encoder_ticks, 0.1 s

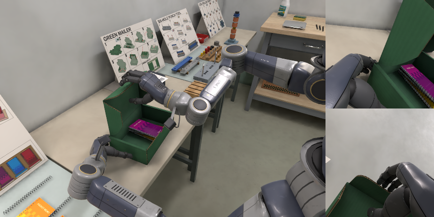R joints 9 86 -102 92 -19 -81 104, 620 56 1033, 90 9 -42, 42 4 91, 51, tips 15 14 124, 20 79 125, 5 80 125, -12 77 122, -28 79 110. L joints 29 46 -28 58 80 -72 -4, 623 132 842, -16 -81 -56, -97 22 -5, 96, tips 15 12 123, 21 -106 124, 4 -106 125, -13 -107 122, -28 -103 103. Torso joints 475. Base. Camera 211 514 1402, 42 -69 -59, -86 -52 0
2153,3029,886,3097,1831,1125,3234,51,15,14,124,20,79,125,5,80,125,-12,77,122,-28,79,110,2376,2568,1727,2711,2958,1234,2002,96,15,12,123,21,-106,124,4,-106,125,-13,-107,122,-28,-103,103,475,0,0,2048

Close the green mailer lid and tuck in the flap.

2165,3066,954,3140,1970,1132,3150,71,15,4,124,21,90,125,4,90,125,-12,88,122,-28,89,109,2376,2568,1727,2711,2958,1234,2002,96,15,12,123,21,-107,124,4,-106,125,-13,-107,122,-28,-104,102,475,0,0,2048
